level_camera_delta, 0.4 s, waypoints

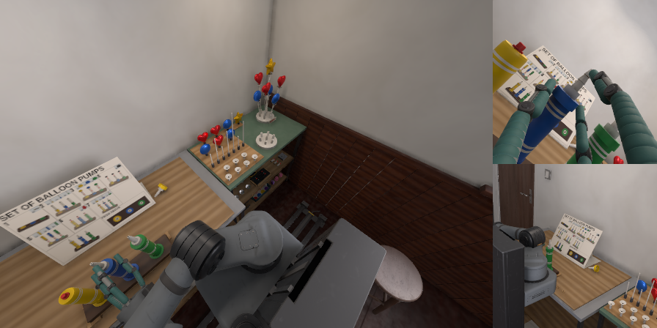R -464 631 74, -74 -34 58, 26 -94 -21, 68. Base. Camera 845, 0 78 63, 100 0 0

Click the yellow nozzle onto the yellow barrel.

R505497496500500500508 B500500500
